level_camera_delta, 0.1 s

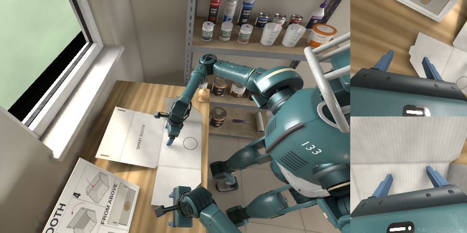R -37 766 455, -27 96 -3, -10 0 100, 90. L -11 694 105, -34 94 6, 0 -6 100, 77. Base. Camera 783, 0 80 60, 100 0 0

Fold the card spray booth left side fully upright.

R500514500501500499500 L472495510505490491484 B500500500
